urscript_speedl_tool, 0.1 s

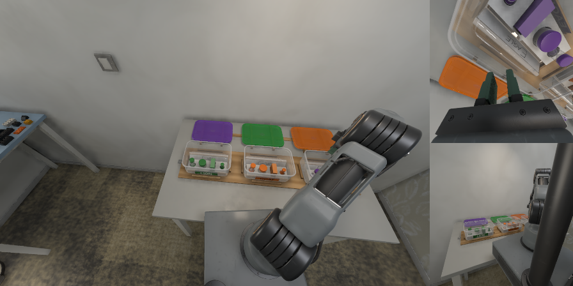R 560 613 431, -4 100 4, -70 0 -71, 21. Base. Head -2 52. Camera 724, 0 79 61, 100 0 0

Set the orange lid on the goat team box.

speedl(in_tool([-0.056, -0.060, 0.002, -0.02, 0.09, -0.70]), a=5)
rq_move(198)
set_base([0.000, 0.000, 0.00])
set_head([0.00, 0.00])
